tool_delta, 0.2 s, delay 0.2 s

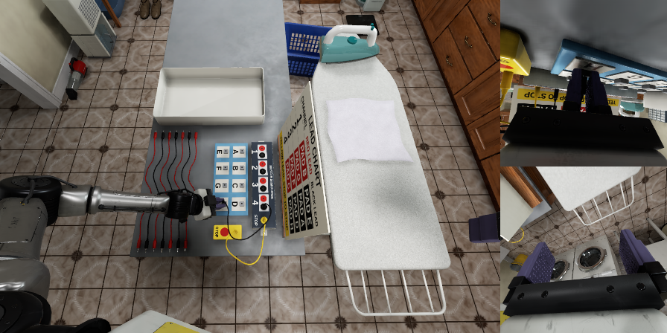R 417 373 19, 0 100 0, 96 0 -30, 94. L -112 812 168, 61 77 17, -27 -1 96, 11. Head 17 69. Camera 850, 0 93 36, 100 0 0

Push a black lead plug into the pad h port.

R500500500 L501500499500500500515 E501500
